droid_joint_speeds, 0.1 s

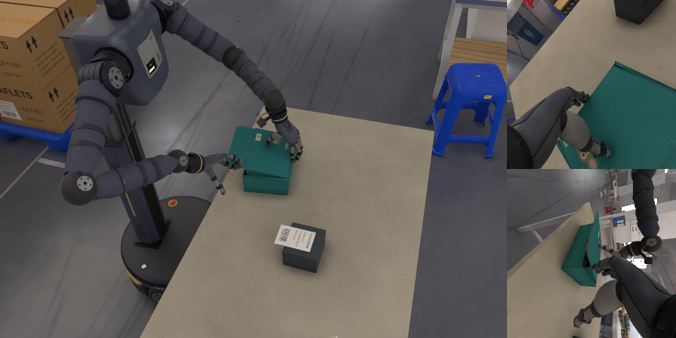R joints 16 70 -60 128 16 -22 -12, 401 -193 133, 60 -4 -80, 15 99 6, 96, tips 15 -10 124, 21 103 125, 4 104 126, -13 105 122, -28 101 104. L joints 46 13 -62 77 36 -78 36, 539 13 88, -32 7 -94, -90 28 33, 96, tips 18 11 123, 21 -106 124, 4 -107 125, -13 -106 121, -28 -104 102. Torso joints 821. Base. Camera 800 -1213 1264, -20 68 -71, 97 22 -7

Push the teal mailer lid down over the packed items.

[-0.65, -0.20, 0.66, 0.18, -0.20, -0.46, 0.54, 0.00, 0.000, 0.000, 0.000, 0.000, 0.013, -0.002, 0.000, 0.000, 0.000, 0.000, 0.000, 0.000, 0.000, 0.000, 0.000, -0.03, 0.03, -0.01, 0.08, -0.06, 0.01, 0.06, 0.11, 0.000, 0.000, 0.000, 0.000, 0.000, 0.000, 0.000, 0.000, 0.000, 0.000, 0.000, 0.000, 0.000, 0.000, 0.000, -0.001, 0.000, 0.000, 0.00]
